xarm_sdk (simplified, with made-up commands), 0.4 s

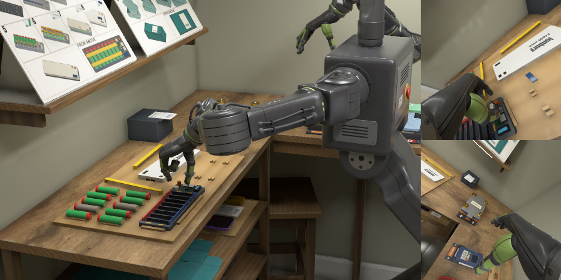R 267 -381 266, 0 0 -100, 100 0 0, 96, tips 15 -12 123, 21 106 124, 4 106 125, -13 107 122, -28 104 102. L 454 244 46, 3 0 -100, -100 -9 -3, 23, tips 15 -19 124, 15 -70 125, 7 -43 71, -10 -41 64, -21 -39 57. Base. Camera -307 1585 721, 41 -84 -35, -90 -43 -3
right.set_servo_cartesian([266.9, -380.7, 266.5, -179.9, -0.1, 90.0])
right.set_gripper_position(850)
right.move_thumb(14.9, -12.0, 123.1)
right.move_index(21.1, 105.6, 124.2)
right.move_middle(3.9, 106.3, 125.3)
right.move_ring(-12.5, 106.7, 121.6)
right.move_little(-28.2, 104.4, 102.2)
left.set_servo_cartesian([454.4, 244.1, 46.4, -178.5, -0.4, -85.0])
left.set_gripper_position(200)
left.move_thumb(14.9, -18.9, 124.5)
left.move_index(15.2, -69.8, 125.4)
left.move_middle(6.5, -43.2, 70.9)
left.move_ring(-9.9, -40.6, 63.5)
left.move_little(-21.4, -39.4, 56.9)
base.move(0.0, 0.0, 0.0)

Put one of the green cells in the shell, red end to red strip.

right.set_servo_cartesian([266.8, -380.5, 266.7, -179.9, 0.0, 90.0])
left.set_servo_cartesian([477.2, 325.2, 57.9, -178.8, 0.0, -84.9])
left.set_gripper_position(419)
left.move_thumb(15.0, -4.1, 124.5)
left.move_index(15.1, -89.0, 125.2)
left.move_middle(6.5, -43.3, 74.5)
left.move_ring(-9.9, -40.8, 65.8)
left.move_little(-21.4, -39.4, 58.5)
